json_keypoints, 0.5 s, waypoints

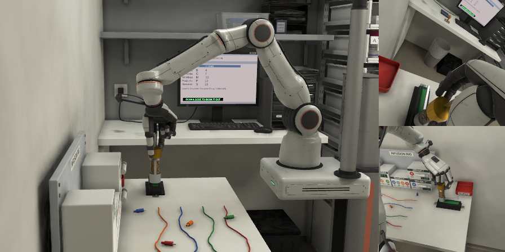R 601 -33 1045, 0 -1 -100, -28 -96 1, 55, tips 21 28 177, 34 105 179, 9 104 178, -14 58 89, -31 56 80. Camera 627 1718 1460, -9 -98 -18, -100 9 1
{"arm": {"points": [601.1, -32.5, 1165.5, 611.8, 2.8, 1045.3, 590.8, -69.3, 1045.7], "thumb": [21.0, 28.0, 176.5], "index": [34.1, 104.8, 178.5], "middle": [8.9, 104.1, 177.7], "ring": [-14.0, 58.2, 88.8], "little": [-30.7, 56.3, 80.3]}}

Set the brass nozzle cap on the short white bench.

{"arm": {"points": [601.4, -33.6, 1163.4, 636.5, -24.3, 1043.1, 564.0, -42.6, 1043.7], "thumb": [21.1, 27.9, 176.5], "index": [34.0, 104.8, 178.5], "middle": [8.9, 103.9, 177.7], "ring": [-14.0, 57.7, 92.7], "little": [-30.4, 56.0, 84.6]}}
